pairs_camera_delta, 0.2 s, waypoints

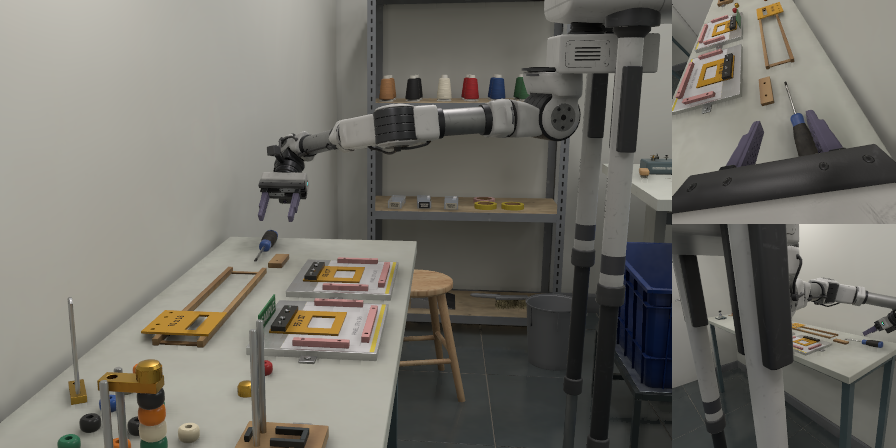R -140 -21 1747, -14 75 -65, -98 -3 18, 60. Base. Camera 425, -1 -98 -21

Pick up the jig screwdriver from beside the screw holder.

position x=-16 y=+5 z=+17 rotation rx=-1.1 ry=-4.6 rz=-1.0 | base forward=+0 left=+0 turn_left=+0.0
